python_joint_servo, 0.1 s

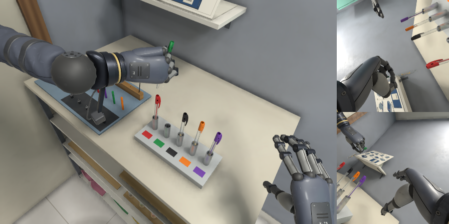R joints 11 61 -39 94 26 38 29, 542 -253 180, 68 60 -42, 32 28 91, 96, tips 15 -12 123, 21 106 124, 4 106 125, -13 107 122, -28 104 102. L joints 57 39 -80 125 -14 -65 4, 564 73 269, 91 30 -28, -34 94 -10, 0, tips 18 -40 106, 20 -51 108, 7 -44 64, -10 -42 57, -22 -41 52. Torso joints 816. Base. Camera 214 -182 553, 58 38 -72, 61 -79 8
right.servo_j([0.188, 1.058, -0.677, 1.635, 0.455, 0.661, 0.515])
right.gripper.move(0.096)
right.move_thumb(0.015, -0.012, 0.123)
right.move_index(0.021, 0.106, 0.124)
right.move_middle(0.004, 0.106, 0.125)
right.move_ring(-0.013, 0.107, 0.122)
right.move_little(-0.028, 0.104, 0.102)
left.servo_j([0.987, 0.688, -1.393, 2.186, -0.253, -1.130, 0.075])
left.gripper.move(0.000)
left.move_thumb(0.018, -0.040, 0.106)
left.move_index(0.020, -0.051, 0.108)
left.move_middle(0.007, -0.044, 0.064)
left.move_ring(-0.010, -0.042, 0.057)
left.move_little(-0.022, -0.041, 0.052)
torso.move(0.816)
base.move(0.000, 0.000, 0.000)

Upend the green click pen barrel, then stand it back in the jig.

left.servo_j([0.987, 0.700, -1.425, 2.182, -0.309, -1.033, 0.046])
left.move_thumb(0.018, -0.043, 0.105)
left.move_index(0.020, -0.047, 0.106)
left.move_middle(0.007, -0.045, 0.064)
left.move_ring(-0.010, -0.042, 0.058)
left.move_little(-0.021, -0.041, 0.053)
